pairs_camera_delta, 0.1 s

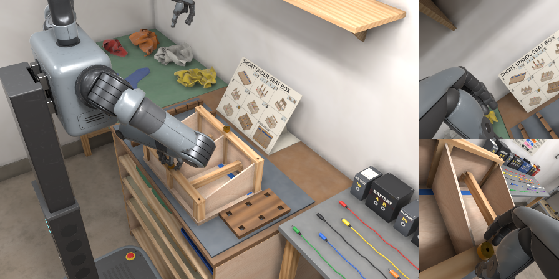R -151 90 1569, -1 78 62, 93 23 -28, 41, tips 17 19 124, 26 77 125, 6 76 125, -13 41 63. L -100 -493 1715, 0 78 62, -83 34 -43, 54, tips 17 13 122, 24 -58 126, 6 -57 124, -12 -33 68. Base. Camera 1196, 1 -78 -62

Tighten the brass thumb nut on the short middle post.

R: position x=+0 y=+0 z=+0 grip=+1 thumb thumb_x=+0 thumb_y=-2 thumb_z=+0 index index_x=+0 index_y=+0 index_z=+0 middle middle_x=+0 middle_y=+0 middle_z=+0 ring ring_x=+0 ring_y=-1 ring_z=+4 | L: position x=+0 y=+0 z=+0 grip=-1 thumb thumb_x=+0 thumb_y=+0 thumb_z=+0 index index_x=+0 index_y=+0 index_z=+0 middle middle_x=+0 middle_y=+0 middle_z=+0 ring ring_x=+0 ring_y=-1 ring_z=+0 | base forward=+0 left=+0 turn_left=+0.0
